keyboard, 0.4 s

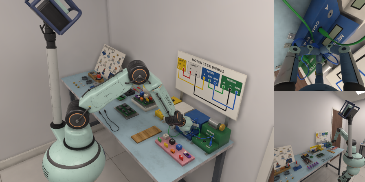R 334 923 1186, 58 66 48, 49 -75 44, 2, tips 0 -7 129, 10 4 133, -8 4 132. Base. Camera 998, -1 48 88, 100 2 0

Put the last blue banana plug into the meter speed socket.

> d4 f1 w1 z6 thumb 0 8 -6 index -9 -5 -11 middle 9 -6 -12
